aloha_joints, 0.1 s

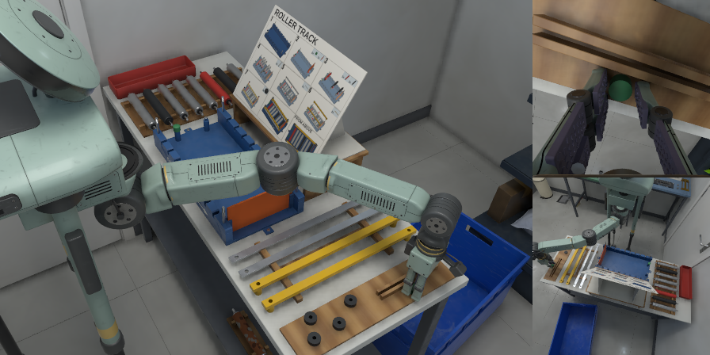R joints 18 98 97 43 79 91 10, 760 -439 31, -1 0 -100, 95 33 -1, 27. Torso joints 619. Base. Camera 63 -889 1076, 38 62 -68, 86 -51 1
[0.311, 1.714, 1.701, 0.755, 1.372, 1.590, 0.179, 0.22, 0.619, 0.000, 0.000, 0.000]

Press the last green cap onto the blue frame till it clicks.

[0.310, 1.712, 1.702, 0.760, 1.374, 1.586, 0.178, 0.22, 0.619, 0.000, 0.000, 0.000]
